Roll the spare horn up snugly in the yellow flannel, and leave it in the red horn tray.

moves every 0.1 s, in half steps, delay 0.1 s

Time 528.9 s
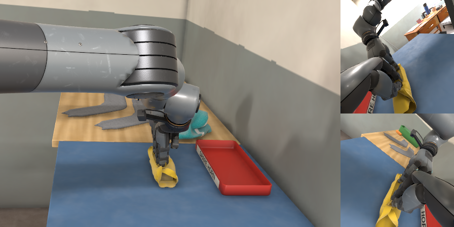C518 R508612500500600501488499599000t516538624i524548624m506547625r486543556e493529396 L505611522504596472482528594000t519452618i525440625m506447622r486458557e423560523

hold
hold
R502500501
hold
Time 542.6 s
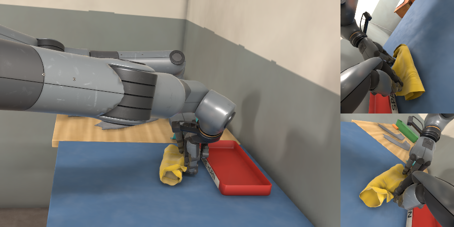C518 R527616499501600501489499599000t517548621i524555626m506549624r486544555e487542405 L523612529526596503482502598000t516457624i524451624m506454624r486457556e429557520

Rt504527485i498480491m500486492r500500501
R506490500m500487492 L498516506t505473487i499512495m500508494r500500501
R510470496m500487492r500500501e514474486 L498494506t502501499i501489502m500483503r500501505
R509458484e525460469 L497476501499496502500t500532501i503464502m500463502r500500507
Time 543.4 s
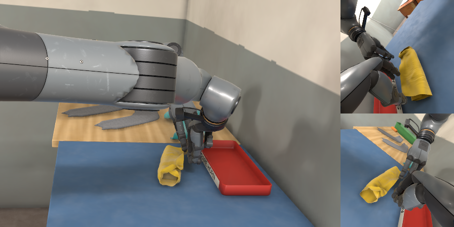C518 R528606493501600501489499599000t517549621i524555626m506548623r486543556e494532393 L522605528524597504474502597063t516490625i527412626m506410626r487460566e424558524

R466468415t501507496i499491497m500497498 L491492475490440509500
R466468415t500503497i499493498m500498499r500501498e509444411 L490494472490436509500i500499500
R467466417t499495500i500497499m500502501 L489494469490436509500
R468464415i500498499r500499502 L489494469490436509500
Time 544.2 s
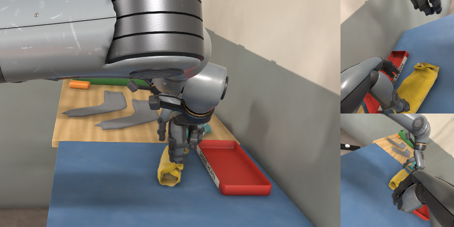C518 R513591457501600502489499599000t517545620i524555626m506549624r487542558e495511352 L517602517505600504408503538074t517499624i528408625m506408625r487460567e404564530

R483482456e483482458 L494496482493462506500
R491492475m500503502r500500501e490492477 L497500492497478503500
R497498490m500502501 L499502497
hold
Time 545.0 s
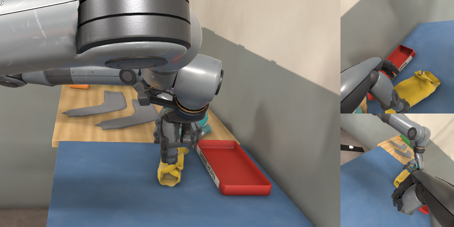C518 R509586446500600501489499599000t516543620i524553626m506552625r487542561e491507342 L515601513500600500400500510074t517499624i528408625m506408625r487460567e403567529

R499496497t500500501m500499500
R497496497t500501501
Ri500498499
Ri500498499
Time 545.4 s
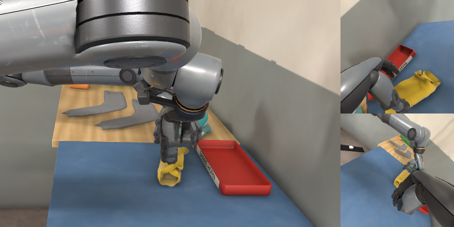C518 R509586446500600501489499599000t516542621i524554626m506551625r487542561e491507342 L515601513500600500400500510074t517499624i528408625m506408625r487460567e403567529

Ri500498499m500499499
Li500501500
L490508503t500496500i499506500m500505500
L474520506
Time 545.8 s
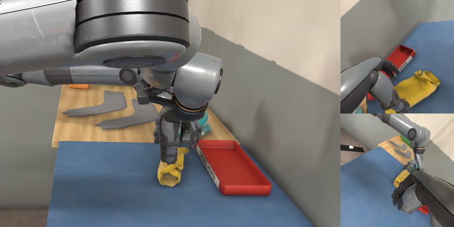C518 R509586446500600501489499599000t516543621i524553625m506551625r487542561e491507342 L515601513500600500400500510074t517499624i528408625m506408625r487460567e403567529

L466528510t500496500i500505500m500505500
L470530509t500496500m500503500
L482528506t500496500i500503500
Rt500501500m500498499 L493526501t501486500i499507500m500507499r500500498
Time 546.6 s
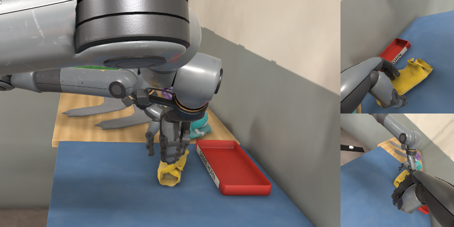C518 R508586446500600501489499599000t516543621i524553625m506551625r487542561e491507342 L510611515500600500400500510055t517488624i527417625m506417625r487460567e397570529

L515506500
L513510499
L510514497
L505518498
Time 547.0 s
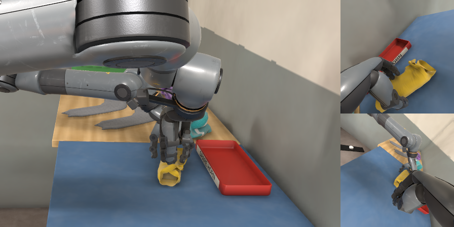C518 R508586446500600501489499599000t516543622i524553625m506551625r487542561e491507342 L513613515500600500400500510059t517491624i527415625m506415624r487460567e400571528

L502520501
L499522502
L500516500
hold
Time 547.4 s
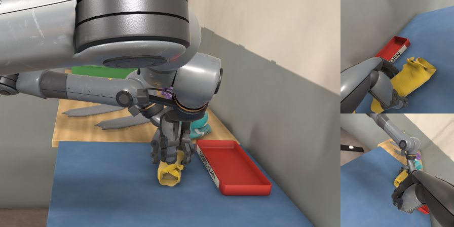C518 R508586446500600501489499599000t516543622i524553625m506551625r487542561e491507342 L514617515500600500400500510059t517491624i527415625m506415624r487460567e400572527

hold
Li500501500
Lt500495500i500505500m500505500
Rm500498499 L503498499t500496500
L506498500t500496500i500505500m500505500
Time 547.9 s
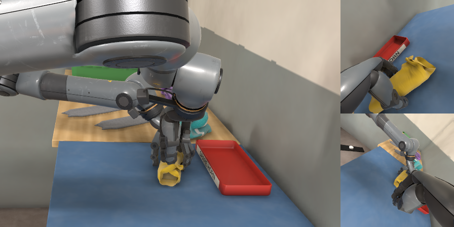C518 R508586446500600501489499599000t516543622i524553625m506551625r487542561e491507342 L514618515500600500400500510055t517489624i527418625m506418625r487460567e400572527

L507500499t500496500i500505500m500505500
L507500499i500505500m500505500
L507500499t500496500i500505500m500505500
L506500500t500496500i500505500m500505500
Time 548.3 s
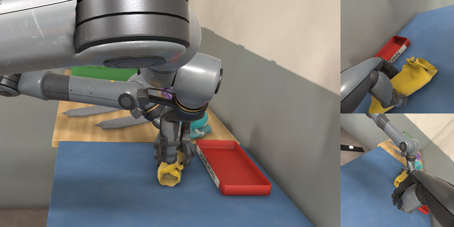C518 R508586446500600501489499599000t516543622i524553625m506551625r487542561e491507342 L515618514500600500400500510044t517485624i526424625m506424625r487460567e402572526

L504498500t500495500i500505500m500505500
Li500505500m500505500
L503500499t500499500i500505500m500505500
Li499506500m500506500
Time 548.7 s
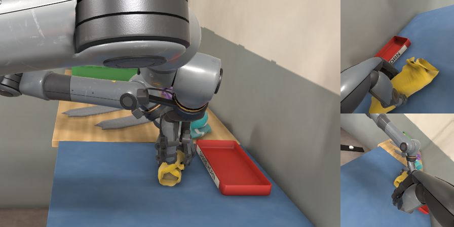C518 R508586446500600501489499599000t516543622i524553625m506551625r487542561e491507342 L516618514500600500400500510041t517485624i526428625m506428625r487460567e403572526

L500500500i499506499m500506499
Li499507499m500507499
Lt500497499i499507499m500507499
Lm500502499
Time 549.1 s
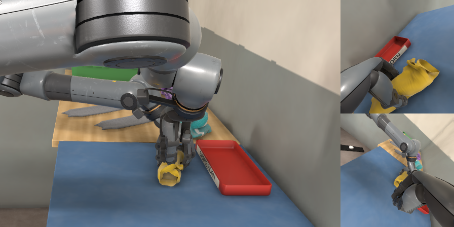C518 R509586446500600501489499599000t516543622i524553625m506551625r487542561e491507342 L516618514500600500400500510040t517488624i525432625m506431626r487460567e403572526

Lt500497500i499506500
Lt500496500i500502500m500503499
Lt501486499i499507498m500508498r500500498
Lt502475496i499512496m500512496r500500497
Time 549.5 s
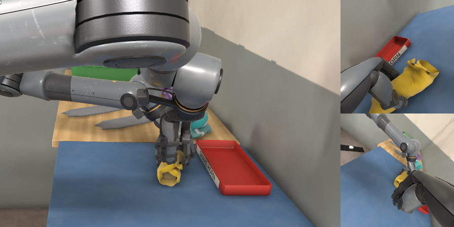C518 R509586446500600501489499599000t516543622i524553625m506551625r487542561e491507342 L516618514500600500400500510041t516490624i525433626m506432625r487460567e403572526

Lt502468494i499515495m500515494r500500497
Lr500500497
Lm500515494r500500497
Li499516495r500500497
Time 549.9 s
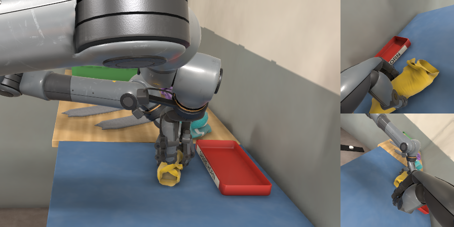C518 R508586446500600501489499599000t516543622i524553625m506551625r487542561e491507342 L516618514500600500400500510039t516489624i525433625m506433625r487460563e403572526

L500498500r500500497
L502488501r500500497
L502478501m500516494
L504472500r500499498
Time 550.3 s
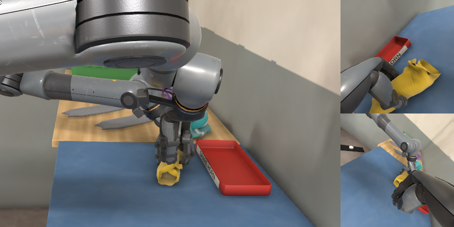C518 R509586446500600501489499599000t516543622i524553625m506551625r487542561e491507342 L516616514500600500400500510039t516489624i525433625m506433625r487460559e403572526

Rt500502500 L504472500
L502478501t503468493r500499499
Rm500497499 L500488500r500499499
Lr500499499
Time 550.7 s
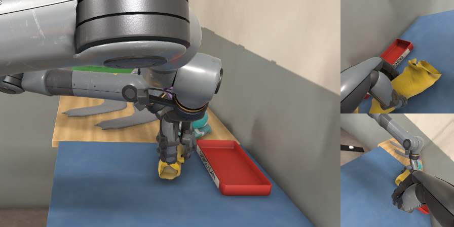C518 R509586446500600501489499599000t516543622i524553625m506551625r487542561e491507342 L517612515500600500400500510039t516489624i525433625m506433625r487458557e404571527

Lr500499499
Rt500501499m500498499 Li499517495
hold
Lt503468494m500517494
L499496497
Lt503467493
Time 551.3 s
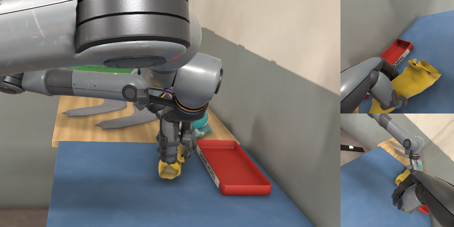C518 R509586446500600501489499599000t516543621i524553625m506551625r487542561e491507342 L517612515500600500400500510039t516489624i525433625m506433626r486457556e404571527

hold
hold
L510478502500498500500
L524460505500494500500
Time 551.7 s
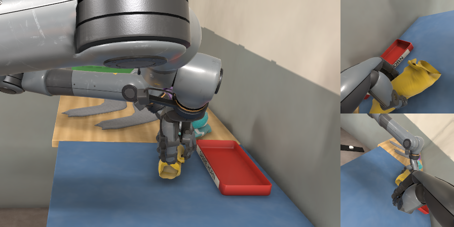C518 R509586446500600501489499599000t516543621i524553625m506551625r487542561e491507342 L517612514500600500400500510039t516489624i525433625m506433626r486457556e404571527

L538454507500492500500
L546464508499492502500
L558476511500490500500
Rt500502500 L566488512502488501500
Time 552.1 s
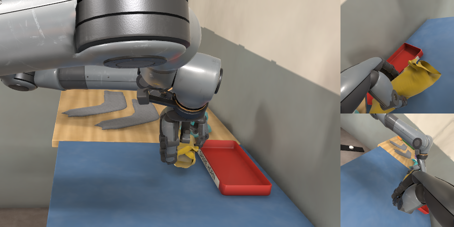C518 R509586446500600501489499599000t516543621i524553625m506551625r487542561e491507342 L526604516499600500400499504039t516489624i525433625m506433626r486457556e412568525

L570494514502488501500
L573496512501488498500
L570496514501488498500
L570496514503488499500
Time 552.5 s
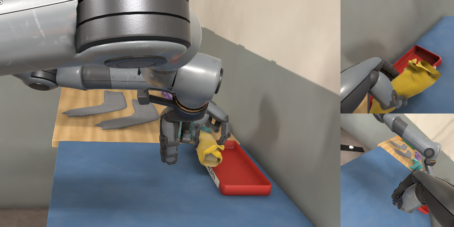C518 R509586446500600501489499599000t516543622i524553625m506551625r487542561e491507342 L542603519499600500400499494039t516489624i525433625m506433626r486457556e426564519

L566498512503488499500
L558502511501488498500
L538512507501492498500
L517520505
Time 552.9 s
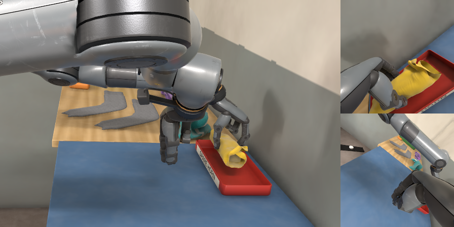C518 R509586446500600501489499599000t516543622i524553625m506551625r487542561e491507342 L555604521499600499401499486039t516489624i525433625m506433626r486457556e441557507

L503514503
L499502502
hold
hold
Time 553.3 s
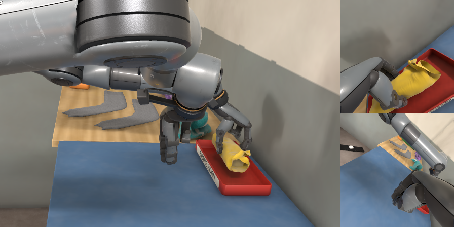C518 R509586446500600501489499599000t516543622i524553625m506551625r487542561e491507342 L557607522500600500401500485039t516489624i525433625m506433626r486457556e444556504

L501512498
L500526500
L498530499
L498522499
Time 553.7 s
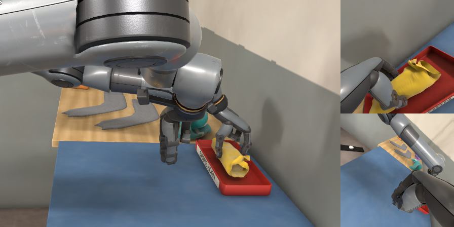C518 R509586446500600501489499599000t516543622i524553625m506551625r487542561e491507342 L557611522500600500401500486039t516489624i525433625m506433626r486457556e445556502

L498516499
L499512497
L500512500
L500510500
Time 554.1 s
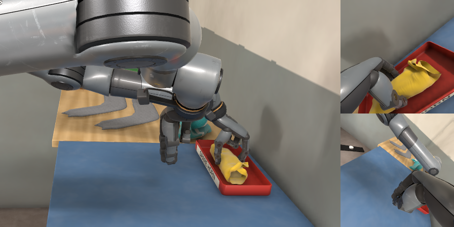C518 R509586446500600501489499599000t516543622i524553625m506551625r487542561e491507342 L557615522500600500401500486039t516489624i525433625m506433626r486457556e445557501

Rt500501499 Li499517495m500517493
L498504499
hold
hold
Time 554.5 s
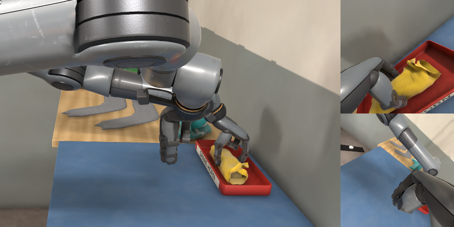C518 R509586446500600501489499599000t516543621i524553625m506551625r487542561e491507342 L557616522500600500401500486039t516489624i525434625m506433626r486457556e446557500

hold
L500504500t503467494
Lt502476496i499508497m500508496r500501502
Rt500502500 Lt501492500i501491500m500492499r500501505
Lt501504500i502484500m500480499r500502509
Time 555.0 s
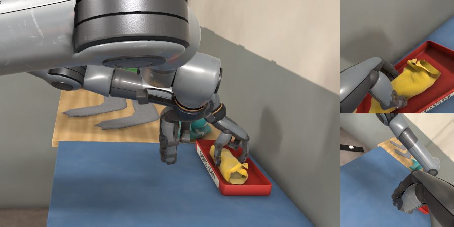C518 R508586446500600501489499599000t516543621i524553625m506551625r487542561e491507342 L557616522500600500401500486040t516489624i525433625m506432625r487458557e446557499

Lt501507500i502479499m500480499r500501508
R500500500 Lt501510500r500501505
L498498499t500504500i501493500m500496500
Li500499500m500498500
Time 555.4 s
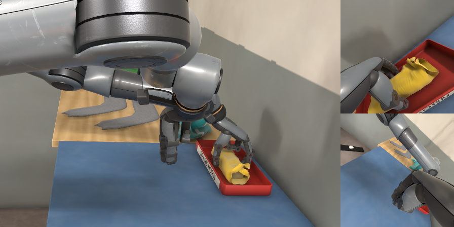C518 R508586446500600501489499599000t516543622i524553625m506551625r487542561e491507342 L557617522500600500401500485066t517494624i527412624m506413624r487460566e446557499

hold
hold
hold
L496500498
hold
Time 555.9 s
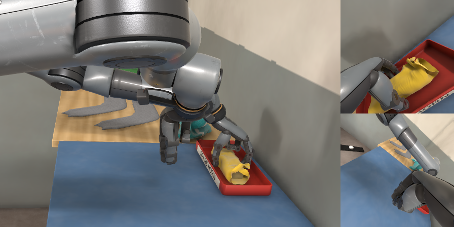C518 R508586446500600501489499599000t516543622i524553625m506551625r487542561e491507342 L556617522500600500401500485066t517495624i527412625m506412624r487460566e446557500

L496500500
L496500500
L496500500
hold
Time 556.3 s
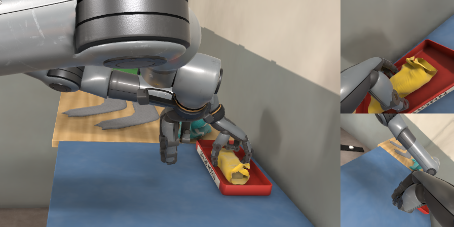C518 R508586446500600501489499599000t516543622i524553625m506551625r487542561e491507342 L556617521500600500401500486067t517495624i527412625m506411624r487460566e444559501

hold
L500494500
L500476500
L500454500
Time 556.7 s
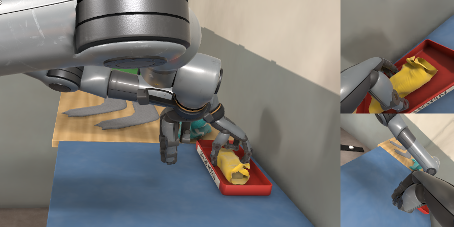C518 R509586446500600501489499599000t516543622i524553625m506551625r487542561e491507342 L555616522500600500401500485067t517495624i527412625m506411624r487460566e444559502

L498442499
L496440500
L487440501e481490536
L472442506
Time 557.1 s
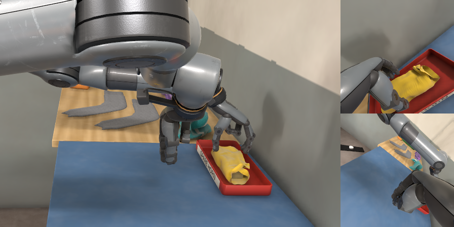C518 R508586446500600501489499599000t516543622i524553625m506551625r487542561e491507342 L555603522500600500401500485067t517495624i527412625m506411624r487460566e442557506

L444450510
L420456515
L407456516
L404456517
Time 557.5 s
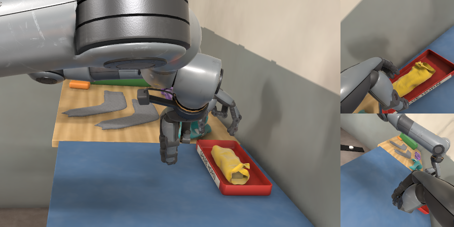C518 R509586446500600501489499599000t516543622i524553625m506551625r487542561e491507341 L541593524500600501401501485067t517495624i527412625m506411624r487460566e430559518

L409458517
L414462515
L433470511
L453478509
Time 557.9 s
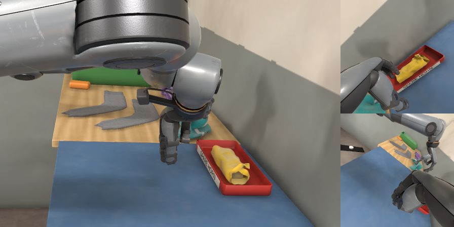C518 R508586446500600501489499599000t516543622i524553625m506551625r487542561e491507342 L522584528501600501401501485067t517495624i527412625m506411624r487460566e413561529

L477490504
L493498501
hold
hold
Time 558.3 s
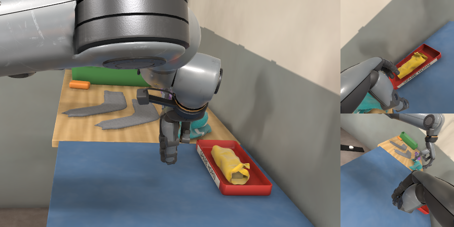C518 R508586446500600501489499599000t516543622i524553625m506551625r487542561e491507342 L518582528500600501401500486067t517495624i527412625m506411624r487460566e407561531

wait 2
Rt500499500i500499500m500501500r500499501
Rt500488501i501510501m500511501r500499503
Rt500476501i502518501m500518501r500499505
Rt500475501i502520500m500520500r500499505
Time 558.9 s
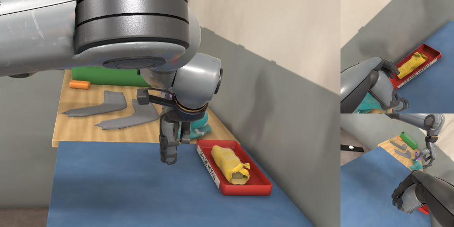C518 R508586446500600501489499599000t516540622i524555626m506554625r487541562e491507341 L518582528500600500401500486067t517495624i527412625m506411624r487460566e408561531

Ri501515499m500516499
Rt500493500i501508499r500500501
hold
hold
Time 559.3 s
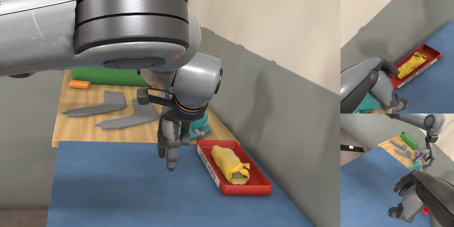C518 R508586446500600501489499599043t516516623i526576625m506575625r487540567e491507341 L518582528500600500401500486067t517495624i527412625m506411624r487460566e408561531

hold
Rt501501500i500500499
hold
hold
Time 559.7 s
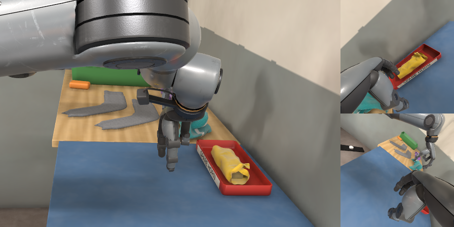C518 R508586446500600501489499599045t516516623i526577625m506577625r487540567e491507341 L518582528500600500401500486067t517495624i527412625m506411624r487460566e408561531

hold
hold
hold
hold
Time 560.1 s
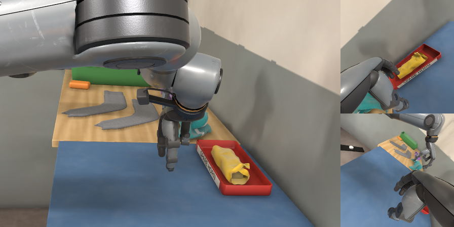C518 R508586446500600501489499599044t517516623i526577624m506577625r487540567e491507342 L518582528500600500401500486067t517495624i527412625m506411624r487460566e408561531

done
